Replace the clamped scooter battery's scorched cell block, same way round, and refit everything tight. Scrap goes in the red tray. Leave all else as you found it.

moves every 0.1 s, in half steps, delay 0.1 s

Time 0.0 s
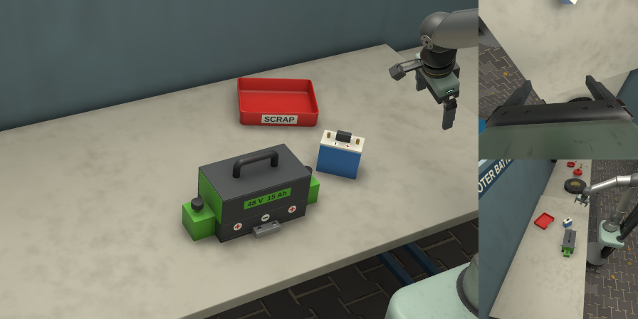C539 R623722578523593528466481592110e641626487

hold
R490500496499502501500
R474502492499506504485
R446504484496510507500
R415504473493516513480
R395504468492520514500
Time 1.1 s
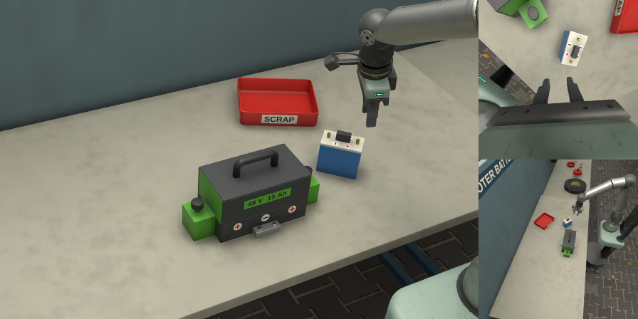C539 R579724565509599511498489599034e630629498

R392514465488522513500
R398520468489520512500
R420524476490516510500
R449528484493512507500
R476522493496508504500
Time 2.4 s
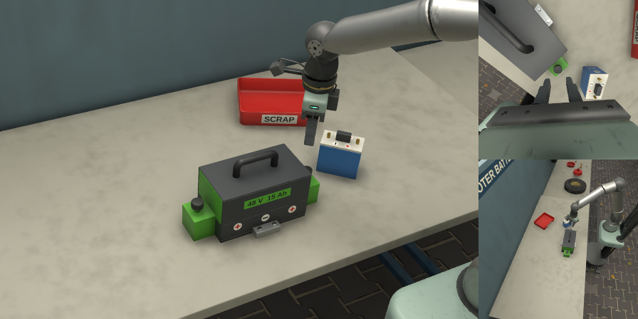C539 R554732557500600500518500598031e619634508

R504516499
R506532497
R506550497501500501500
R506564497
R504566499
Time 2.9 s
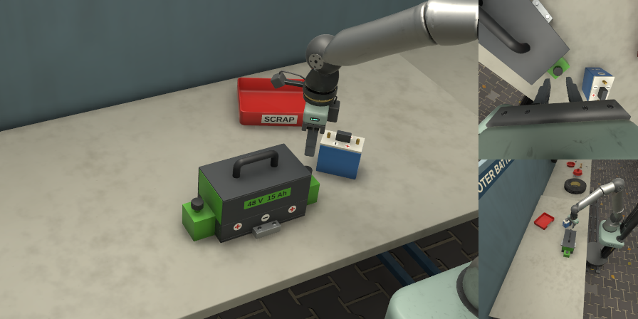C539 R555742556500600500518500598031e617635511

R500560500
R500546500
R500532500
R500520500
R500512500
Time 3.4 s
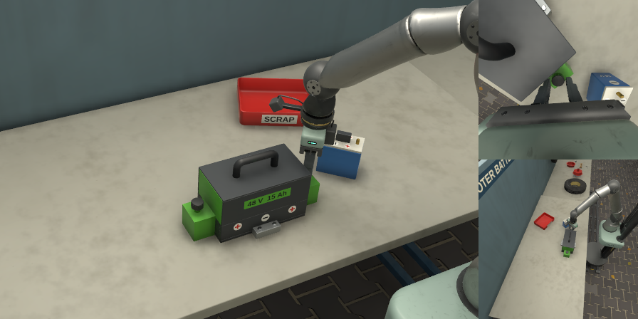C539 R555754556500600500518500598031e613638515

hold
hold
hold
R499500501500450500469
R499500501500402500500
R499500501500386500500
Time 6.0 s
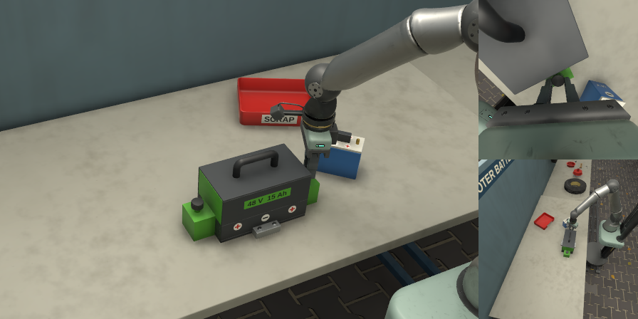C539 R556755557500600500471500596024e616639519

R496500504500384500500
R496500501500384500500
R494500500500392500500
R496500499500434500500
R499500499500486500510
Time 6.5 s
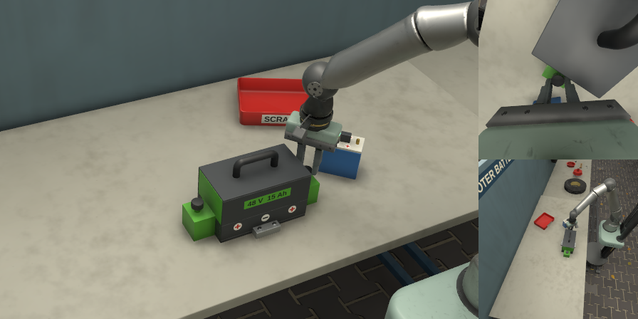C539 R555755558500600500403500523024e619641525

R503500497499546501506
R504500496499594501500
R506498497500614500500
R504500496500616500500
R503500494500616500500
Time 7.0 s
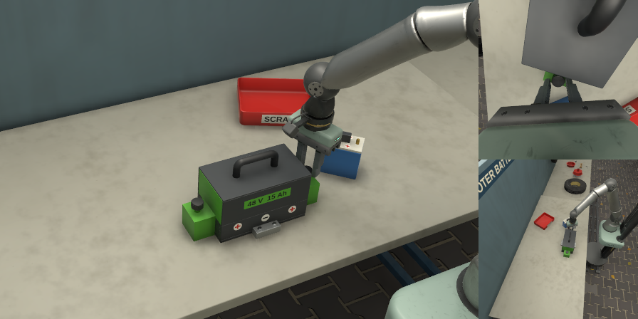C539 R556755557499600500438500578030e616639520

R503500494499616499500
R500500494499616499500
R500500494500608500500
R500500497500566500500
R500500500500514500490
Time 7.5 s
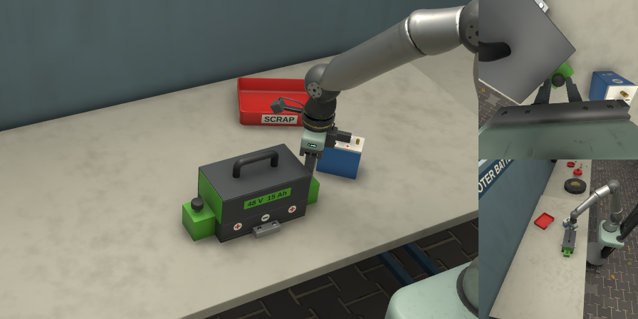C539 R556755555500600500536500593030e612638514

R500500503500454500500
R501500504500406500500
R500500506500386500500
R499500504500384500495
R496500504500384500500
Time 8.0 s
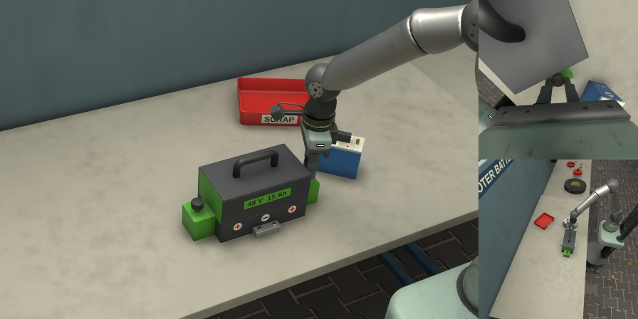C539 R556755557500600500471500596024e616639519

R496500504500382500500
R496500501501382501500
R496500501501392501500
R497500500500434500500
R499500499500486500510
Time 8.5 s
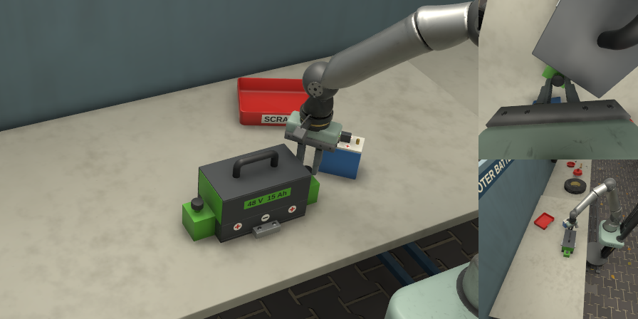C539 R555755558500600500403500523024e620641525

R503500497500546500506
R506500497499594501500
R506500497499614501500
R504500496500616500500
R501500496499616499500
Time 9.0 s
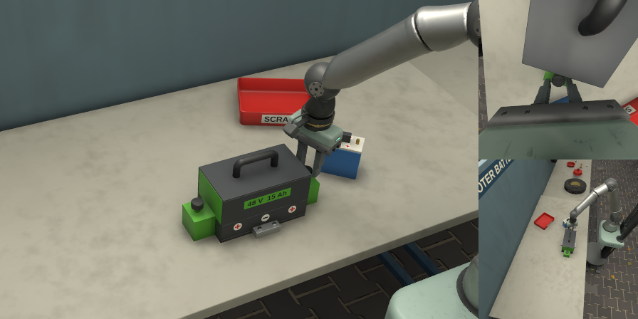C539 R556755557499600500438499578030e617639520

R501498496499616499500
R500500494500616500500
R500500494500608500500
R500500497500566500500
R500500500500514500490
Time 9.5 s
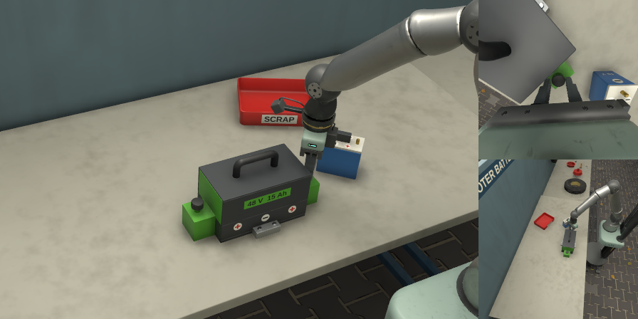C539 R556755556500600500536500593030e613638514

R501500501500454500500
R501500504500406500500
R500500506500386500500
R499500504500382500495
R496500504500384500500
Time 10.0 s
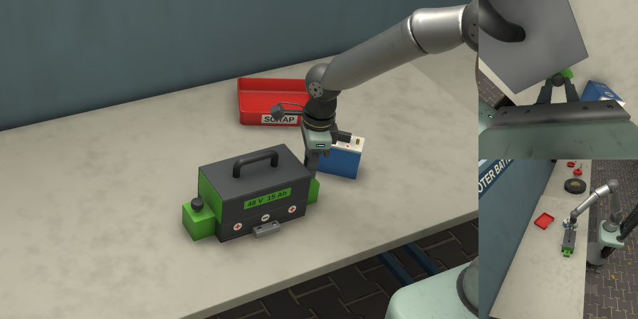C539 R556755557500600500471500596024e616639519

R496500504500384500500
R496500501500384500500
R494500500501392501500
R497500500501432501500
R499500499500476500500
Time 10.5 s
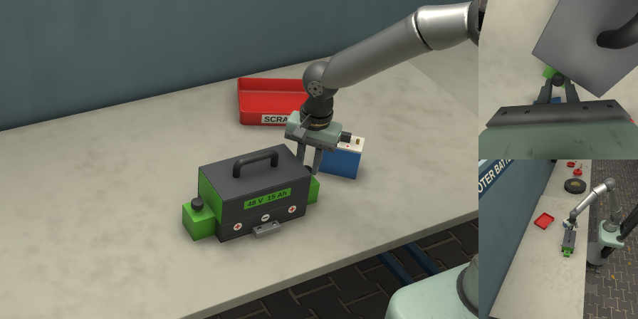C539 R555754558500600500403500523024e620641525

hold
hold
R503500497500552500510
R504500496499602501506
R504500496499616501500
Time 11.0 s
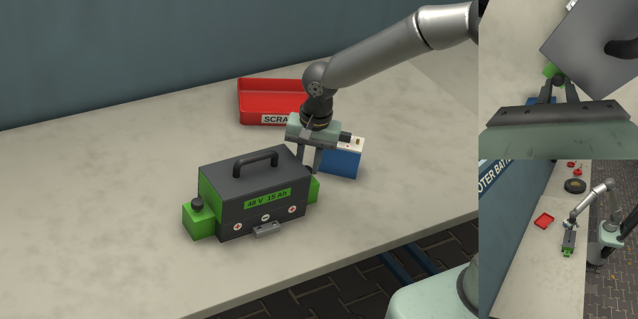C539 R555755557500600500410500544034e618640523

R506500497500616500500
R504500496499616499500
R503498494499616499500
R500500494500616500500
R498500493500608500500
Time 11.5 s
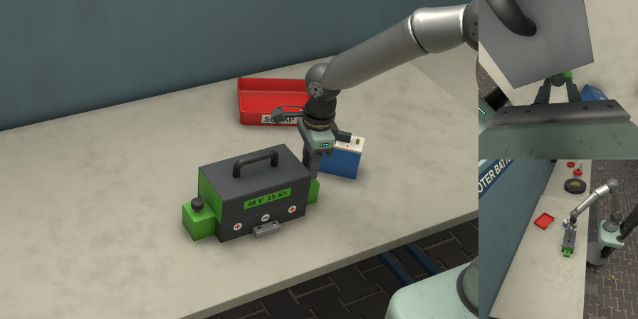C539 R556754556500600500500500600030e614638516

R500500497500566500500
R500500500500514500490
R500500503500454500500
R500500506500406500500
R500500506500386500500
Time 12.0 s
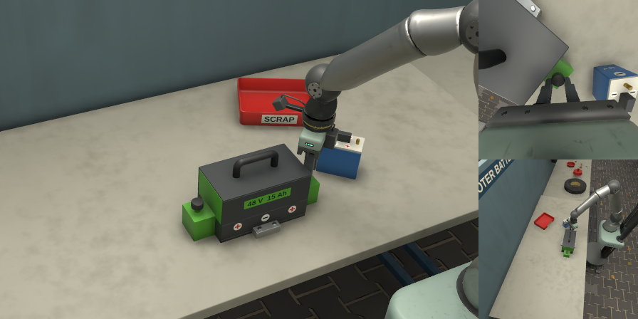C539 R556754556500600500515500599024e614638516

R497500506500382500495
R496500504500382500500
R494500503500384500500
R496500501500384500500
R494500500500392500500
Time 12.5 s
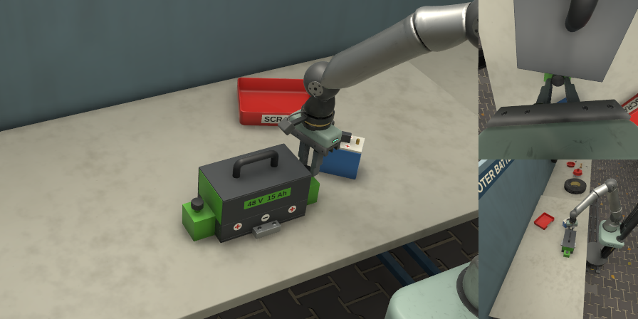C539 R556754558500600500418500557024e619640524

R496500499500434500500
R499500499500486500510
R503500497500546500506
R504500496499594501500
R504500496500612500500
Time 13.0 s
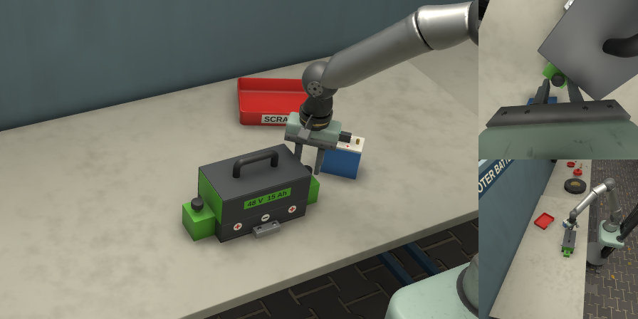C539 R555754557500600500410500544030e618640523

R504500496500616500500
R503500494500616500500
R503500494500616500500
R501500496500616500500
R500500494500608500500
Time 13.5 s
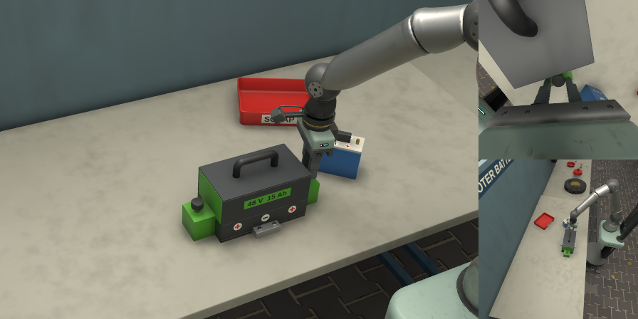C539 R556754556500600500499500600030e614638516

R500500497500568500500
R500500500500516500490
R501500504500454500500
R500500506500404500500
R499500504500386500500
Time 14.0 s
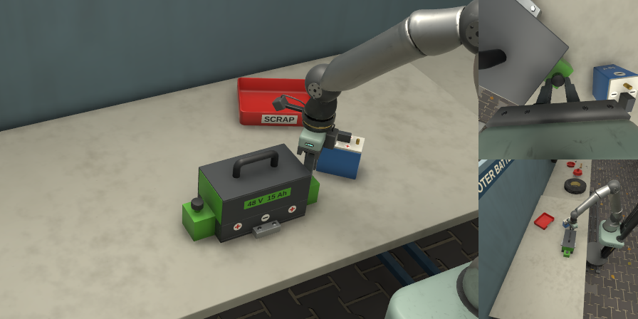C539 R556754556500600500514500599024e614638516

R497500506500384500495
R496500504500384500500
R496500504500384500500
R496500501500384500500
R494500500500392500500
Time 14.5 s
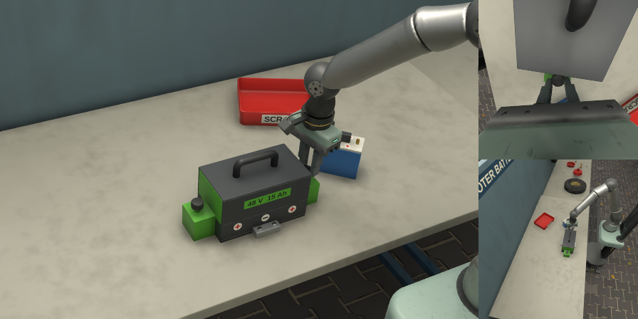C539 R556754558500600500418500557024e619640524

R496500499500432500500
R499500499500484500510
R503500497500546500506
R506500497500594500500
R504500496500614500500
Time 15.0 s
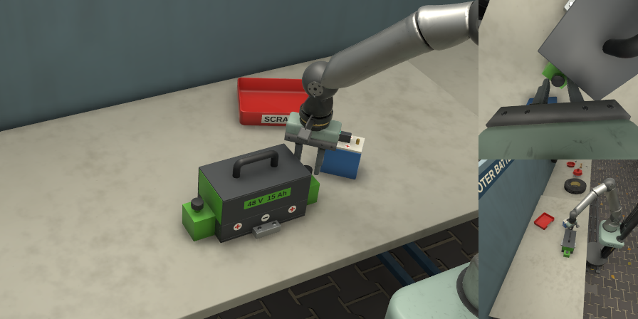C539 R555754557500600500410500543030e618640523

R504500496500618500500
R504500496500616500500
R503498494500616500500
R500500494499616501500
R500500494499608501500
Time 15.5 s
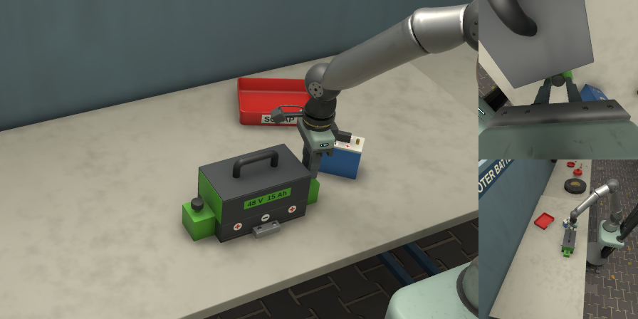C539 R556754556500600500500500600030e614638516

R500500497500566500500
R500500500500514500490
R500500503500454500500
R499500504500406500500
R499500504501386499500
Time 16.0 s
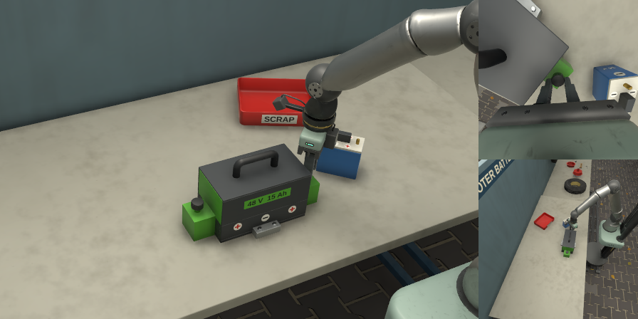C539 R556754556499600500515500599024e614638516

R497500506501384499494
R496500504500384500500
R496500504500382500500
R496500501500382500500
R494500500500392500500e512506520
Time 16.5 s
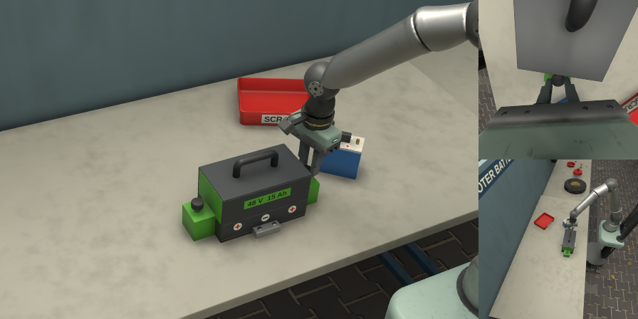C539 R556754558500600500417500556024e619640523

R496500499500434500500
R499500499
R500500497500496500500
hold
hold
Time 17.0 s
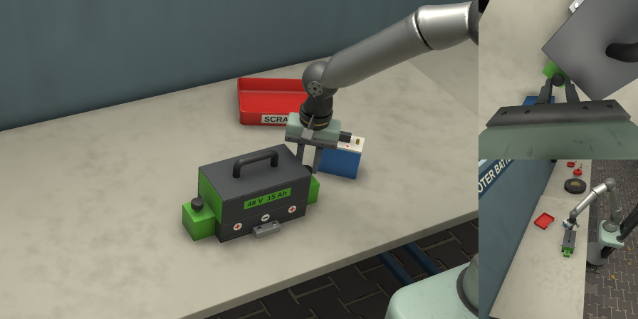C539 R555754558500600500402500518024e619641525

R503500497499550501510
R504500496499600501506
R504500496500616500500
R504500496499618499500
R504500496500618500500
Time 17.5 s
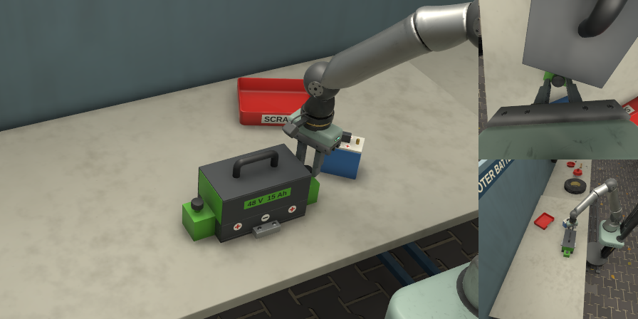C539 R556754557500600500437500578030e616639519

R503500494500616500500
R501500493500616500500
R500500494500608500500
R500500497499566501500
R499500501500514500490
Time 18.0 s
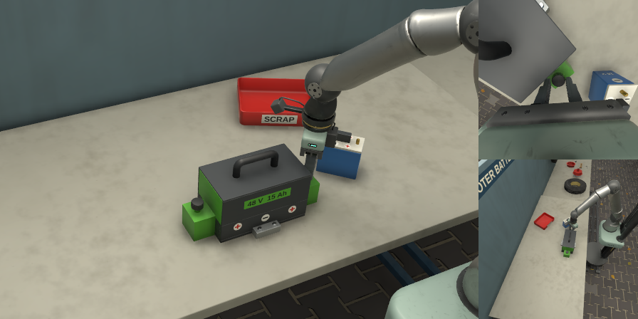C539 R556754555500600500536500593030e612638514

R500500503500454500500
R500500503500406500500
R500500506500386500500
R497500506500384500495
R496500504500382500500
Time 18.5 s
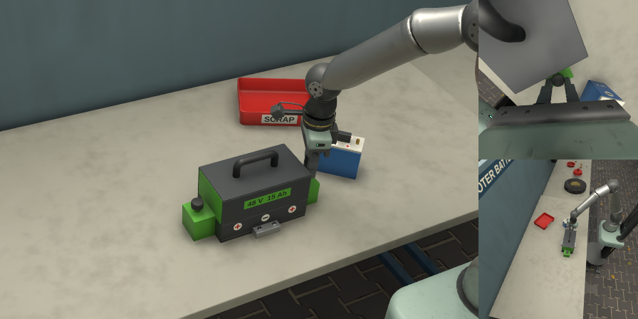C539 R556754557500600500471500596024e616639519

R496500504500382500500
R496500501500384500500
R494500500500392500500
R496500499500434500500
R499500499500486500510
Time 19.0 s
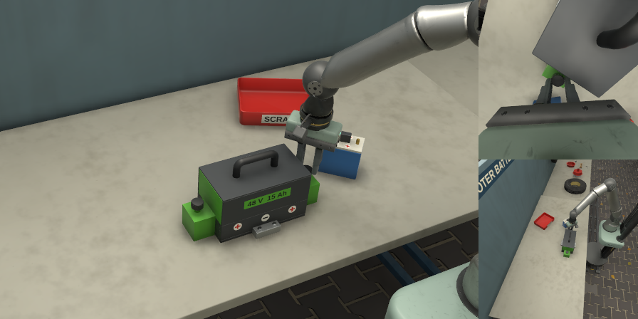C539 R555754558500600500403500523024e619641525

R503500497500546500506
R506500497500594500500
R506498497500614500500
R504500496500618500500
R503500494500616500500
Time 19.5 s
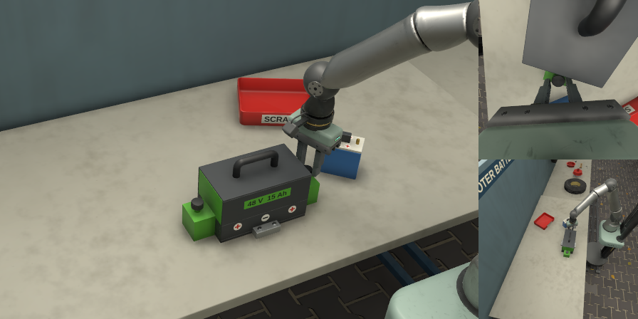C539 R556754557500600500438500578030e616639519

R501500493499616501500
R500500494499616501500
R500500494500608500500
R500500497500566500500
R500500500500514500490
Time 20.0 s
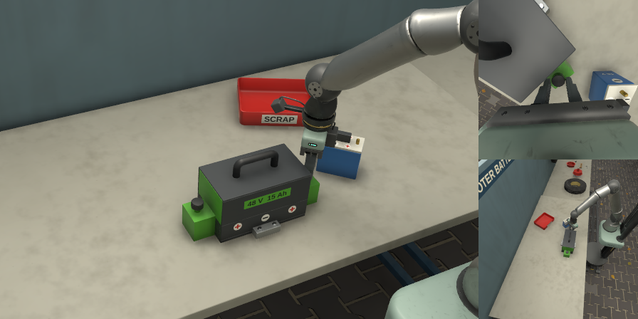C539 R556754555499600500536500593030e613638514

R500500503500454500500
R500500506500406500500
R502500507500386500500
R499500507501384499500
R496500504501384499500
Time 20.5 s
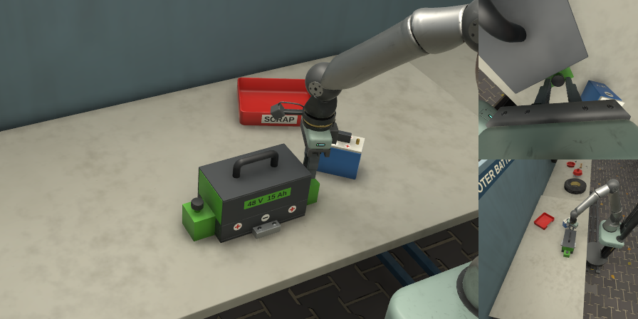C539 R556754557499600500470500595024e616639519

R496500504500384500500
R496500501500384500495
R496500501500392500500
R497500500500434500500
R499500499499486501510
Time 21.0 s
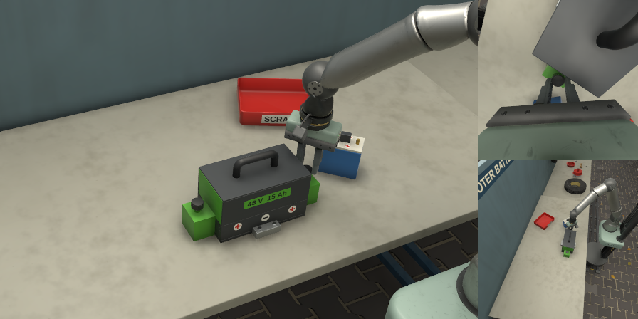C539 R555754558500600500403500523024e620641525

R503500497499546501506
R506500497500594500500
R504500496500612500500
R504500496500616500500
R504500496500618500500
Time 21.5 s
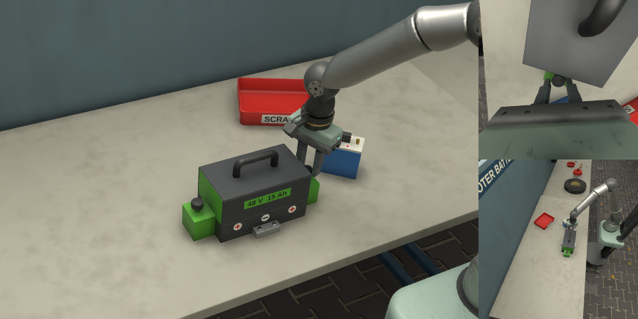C539 R556754557499600500437500578030e616639519

R501500496500616500500
R500500494499616499500
R500500494497608500500
R500498497500566500500
R500500500500514500491
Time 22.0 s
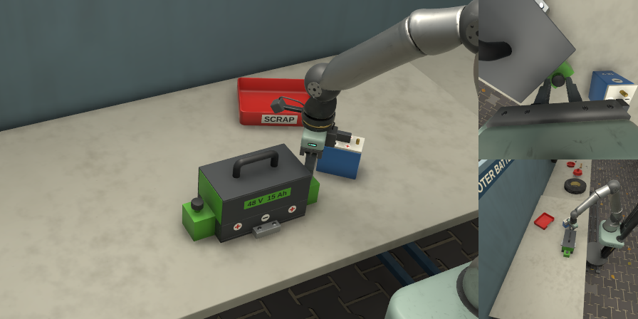C539 R556754555500600500536500593030e613638514

R499500501500454500500
R499500504500406500500
R500500506500386500494
R497500506500382500500
R496500504501382501500
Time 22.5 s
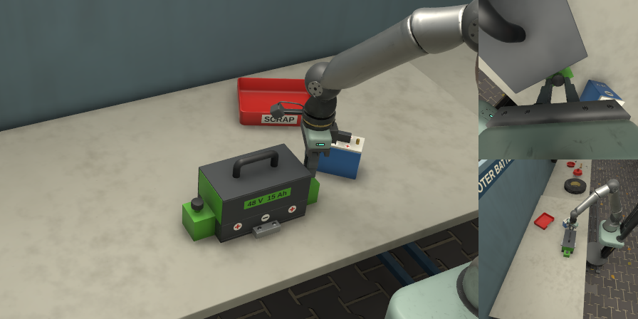C539 R556754557500600500471500596024e616639519

R494500503501384501500
R496500501500384500500
R494500500500392500500
R496500499500434500500
R499500499499476501500
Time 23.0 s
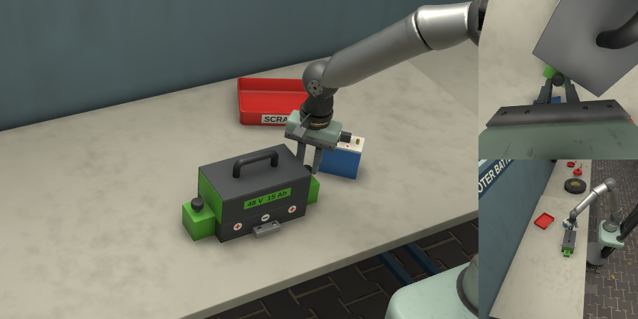C539 R555754558500600500403500523024e620641525

hold
hold
R503500497500552500510
R504500496500600500506
R504500496500616500500
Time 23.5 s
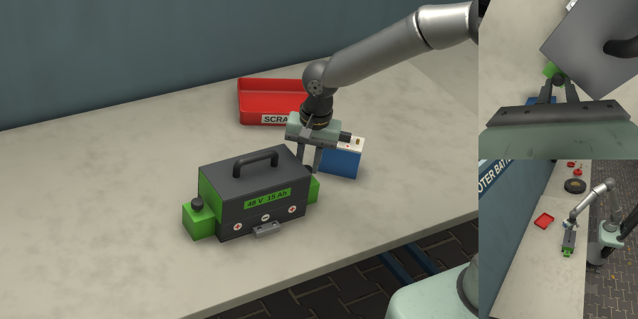C539 R555754557500600500410500544034e618640522

R506500497500616500500
R504500496500616500500
R501500493500616500500
R500500494500616500500
R500500494500608500500
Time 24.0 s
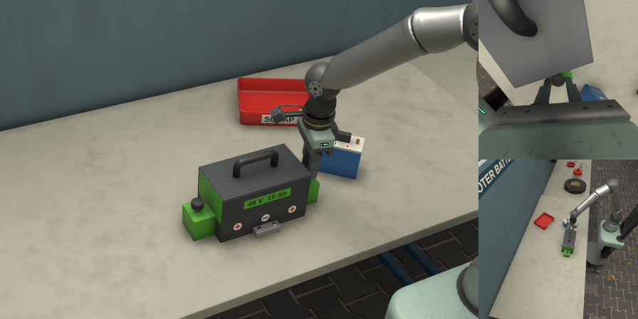C539 R556754556500600500500500600030e614638515

R500500497500566500500
R500500500500514500490
R500500503500454500500
R501500504500406500500
R500500506500386500500
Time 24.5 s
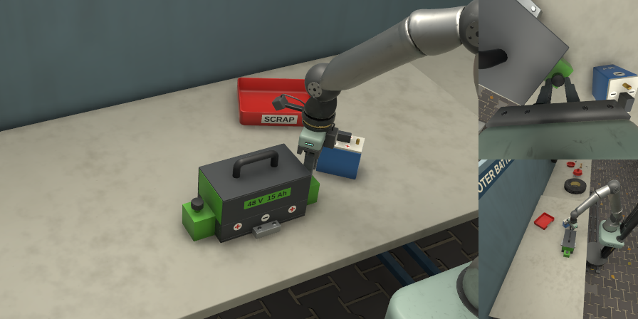C539 R556754556500600500514500599024e614638516

R499500504500384500495
R496500504500384500500
R496500504500384500500
R496500501500384500500
R494500500500392500500
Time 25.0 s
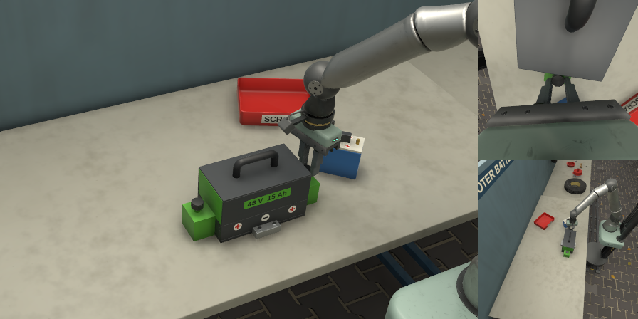C539 R556754557500600500418500557024e619640523

R497500500500432500500
R499500499500484500510
R503500497500546500506
R504500496500594500500
R504500496500614500500
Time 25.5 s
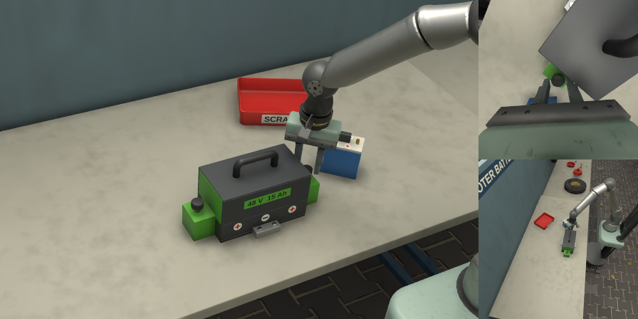C539 R555754557500600500410500543030e618640523

R504500496500618500500
R504500496500616500500
R501500496500616500500
R500500494499616501500
R500500494500608500500
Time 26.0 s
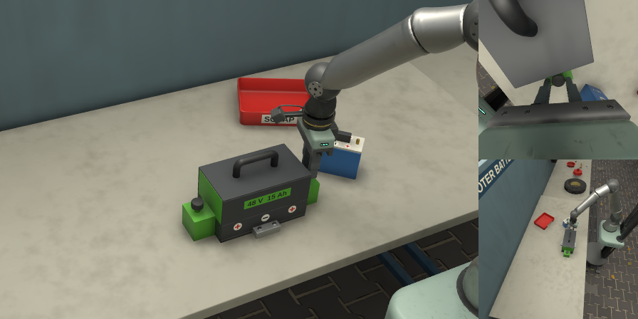C539 R556754556500600500500500600030e614638516

R500498497500566500500
R500500500500514500490
R501500504500454500500
R501500504500406500500
R500500506500386500500
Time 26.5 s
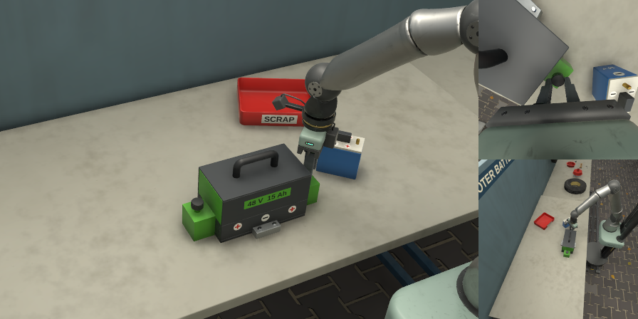C539 R556754556499600500514500599024e614638516

R499500504500384500495
R496500504500384500500
R496500504501384499500
R496500501501384501500
R496500501500392500500
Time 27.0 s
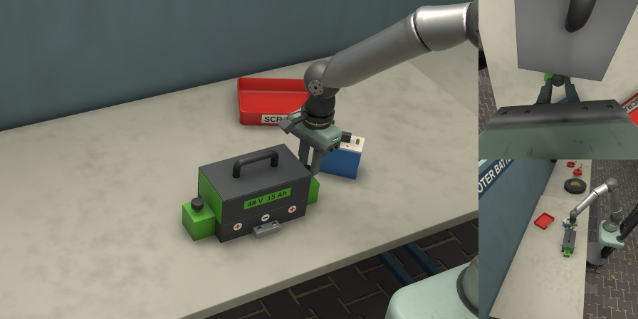C539 R556754557500600500418500557024e619640523

R497500500500432500500
R499500499500484500510
R503500497500546500506
R504500496500594500500
R504500496500614500500
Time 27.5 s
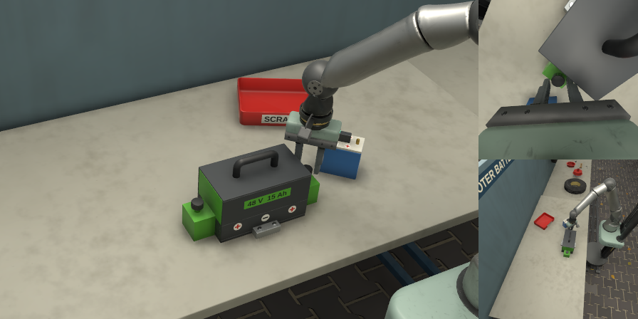C539 R555754557500600500410500543030e618640523

R504502496500618500500
R504500496500616500500
R501498496500616500500
R500500494500616500500
R500500494500608500500
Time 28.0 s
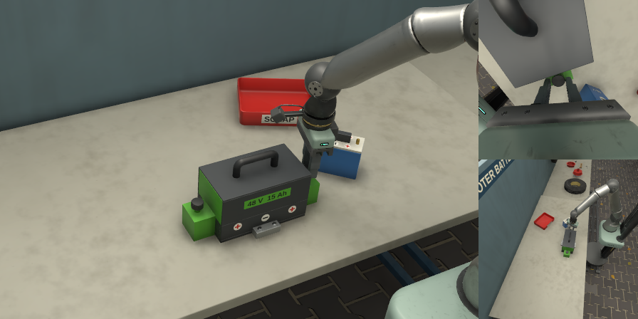C539 R556754556500600500500500600030e614638515

R500500497500566500500
R500500500500514500490
R500500503500454500500
R501500504500406500500
R500500506500386500500
